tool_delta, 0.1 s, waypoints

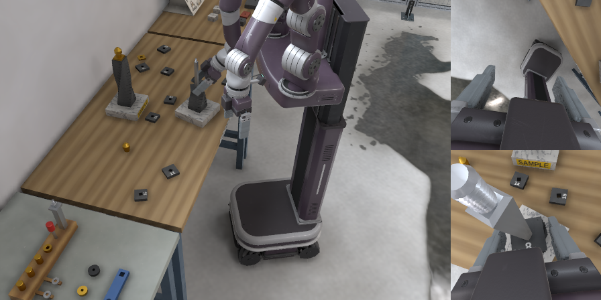R -100 1077 1448, -67 74 -9, -13 0 99, 69. L 49 902 1020, -1 100 0, -43 0 90, 94. Base. Camera 1224, 1 71 71, 100 -2 0

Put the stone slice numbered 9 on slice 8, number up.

R492526458493500508500 L500500500500500501500 B500500500
